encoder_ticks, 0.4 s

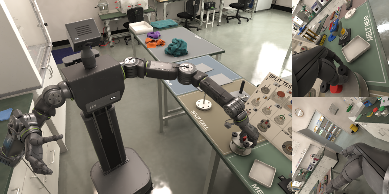R joints 16 54 19 142 49 -67 132, 476 -272 409, 69 73 5, 71 -65 -27, 81, tips 13 -10 103, 18 89 104, 3 90 105, -11 90 102, -24 88 86. L joints 85 50 -98 51 78 -44 28, 673 471 92, 0 0 -100, -95 -33 0, 18, tips 10 -18 105, 15 -60 106, 6 -38 62, -8 -35 55, -18 -33 50. Torso joints 742. Base. Camera 936 -199 852, -70 39 -60, 54 84 -8
2228,2662,2263,3658,2601,1284,3550,81,13,-10,103,18,89,104,3,90,105,-11,90,102,-24,88,86,3010,2614,930,2626,2935,1545,2372,18,10,-18,105,15,-60,106,6,-38,62,-8,-35,55,-18,-33,50,742,0,0,2048

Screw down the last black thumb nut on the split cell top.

2228,2662,2263,3658,2601,1284,3550,81,13,-10,103,18,89,104,3,90,105,-11,90,102,-24,88,86,3010,2613,931,2626,2935,1545,2372,0,12,-35,101,15,-42,102,6,-38,62,-8,-35,54,-18,-33,50,743,0,0,2048
